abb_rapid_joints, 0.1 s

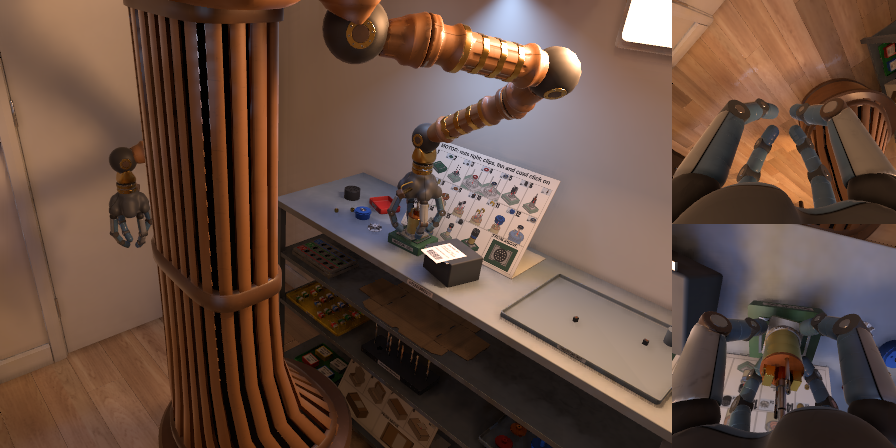R joints 34 84 -131 115 63 -57 37, 494 -124 862, 0 0 -100, 57 82 0, 70, tips 0 -45 178, 43 0 178, 0 44 178, -44 0 178. L joints 44 44 127 102 -35 -76 20, -115 559 702, 0 0 -100, 98 17 0, 30, tips 0 25 179, 24 0 179, 0 -25 179, -25 0 179. Torso joints 484. Base. Camera -652 -1023 1589, 60 66 -45, 76 -65 5
T_ROB_R: MoveAbsJ [33.7,83.9,-131.3,115.3,62.9,-56.9,36.6], vmax, fine, tool0;
T_ROB_R: g_MoveTo 69.8;
T_ROB_R: Set_thumb [0.0,-44.9,178.1];
T_ROB_R: Set_index [42.7,0.4,177.7];
T_ROB_R: Set_middle [0.1,44.5,177.6];
T_ROB_R: Set_ring [-43.7,0.5,178.1];
T_ROB_L: MoveAbsJ [44.3,43.5,126.6,102.0,-34.8,-75.6,19.8], vmax, fine, tool0;
T_ROB_L: g_MoveTo 30.2;
T_ROB_L: Set_thumb [0.0,25.0,178.6];
T_ROB_L: Set_index [24.5,0.0,178.9];
T_ROB_L: Set_middle [0.0,-24.8,179.0];
T_ROB_L: Set_ring [-24.8,0.0,179.0];
Set_torso [484.3];
Set_base [0.0,0.0,0.0];

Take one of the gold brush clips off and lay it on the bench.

T_ROB_R: MoveAbsJ [34.1,85.0,-130.4,116.6,63.9,-57.6,36.5], vmax, fine, tool0;
T_ROB_R: g_MoveTo 71.4;
T_ROB_R: Set_thumb [0.0,-45.4,178.9];
T_ROB_R: Set_index [44.6,0.4,178.7];
T_ROB_R: Set_middle [-0.4,45.3,178.9];
T_ROB_R: Set_ring [-45.3,0.1,178.8];
T_ROB_L: g_MoveTo 30.3;
T_ROB_L: Set_thumb [0.0,24.5,179.4];
T_ROB_L: Set_index [24.5,0.0,179.2];
T_ROB_L: Set_middle [0.0,-24.5,179.2];
T_ROB_L: Set_ring [-24.4,0.0,179.2];
Set_base [0.1,0.1,0.0];
